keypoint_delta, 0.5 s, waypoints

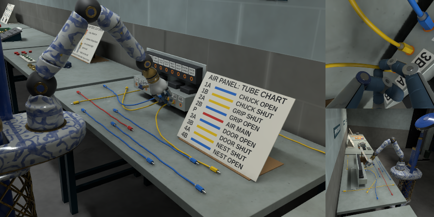R 31 537 1481, 42 86 30, 70 -51 50, 15, tips 0 28 102, 9 2 143, -9 2 144. Base. Camera 609, 1 36 93, 100 -2 0

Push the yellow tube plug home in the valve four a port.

R506500506497502498503498502t500500500i480496488m519496488 B500500500
